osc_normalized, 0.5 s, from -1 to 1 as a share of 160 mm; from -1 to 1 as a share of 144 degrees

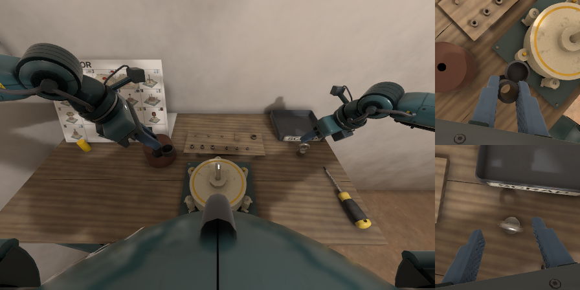R 487 -318 103, 38 14 -92, 34 -94 0, 56. L 380 160 196, 20 -36 -91, -86 -52 1, 21. Base. Head 0 49. Camera 108 1 490, 66 0 -75, 0 -100 0

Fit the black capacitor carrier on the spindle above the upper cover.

[0.014, 0.006, -0.051, -0.002, -0.001, 0.002, -0.02, -0.195, -0.736, 0.303, 0.001, 0.000, -0.040, 1.00, 0.000, 0.000, 0.000, 0.000, 0.000]
